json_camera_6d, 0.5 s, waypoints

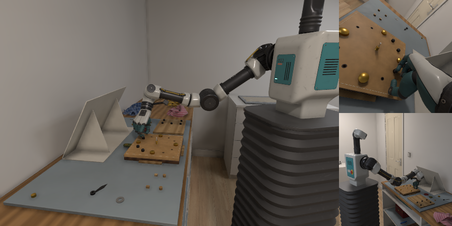R -129 120 965, 0 96 28, -33 26 -91, 14, tips 18 27 106, 17 68 107, 7 43 74, -10 41 65, -21 39 59. Base. Camera 434, 0 -96 -28
{"arm": {"position": [-0.129, 0.120, 0.965], "rotation": [0.944, 0.096, -0.315, -0.330, 0.261, -0.907], "gripper": 0.014, "thumb": [0.018, 0.027, 0.106], "index": [0.017, 0.068, 0.107], "middle": [0.007, 0.043, 0.074], "ring": [-0.010, 0.041, 0.065], "little": [-0.021, 0.039, 0.059]}, "base": [0.000, 0.000, 0.000]}

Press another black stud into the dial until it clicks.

{"arm": {"position": [-0.126, 0.142, 0.974], "rotation": [0.944, 0.095, -0.315, -0.329, 0.263, -0.907], "gripper": 0.014, "thumb": [0.018, 0.026, 0.106], "index": [0.017, 0.067, 0.108], "middle": [0.007, 0.043, 0.075], "ring": [-0.010, 0.041, 0.066], "little": [-0.021, 0.039, 0.059]}, "base": [0.000, 0.000, 0.000]}
